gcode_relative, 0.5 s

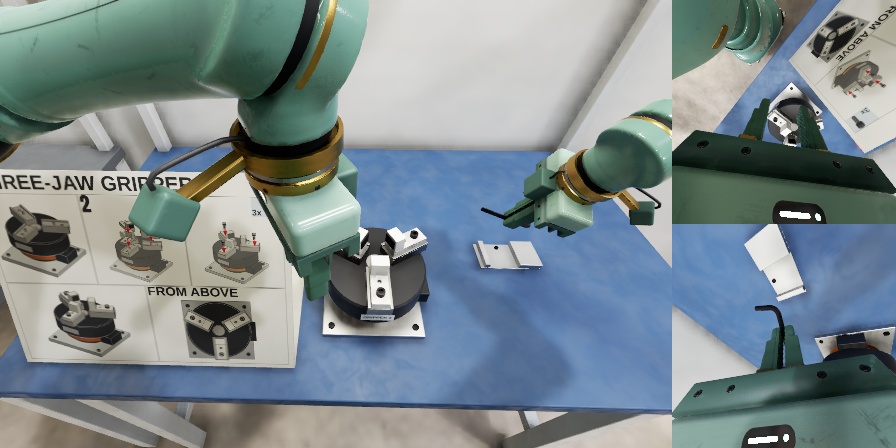R 511 -295 132, 35 19 -92, -92 27 -29, 5. L 320 32 260, 0 0 -100, 88 48 0, 39. Base. Camera 147 1 510, 68 1 -73, 1 -100 0

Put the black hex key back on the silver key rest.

T1 G91 G1 X0.3 Y-38.9 Z-76.8 A-16.2 B-8.3 C9.8 S0.0
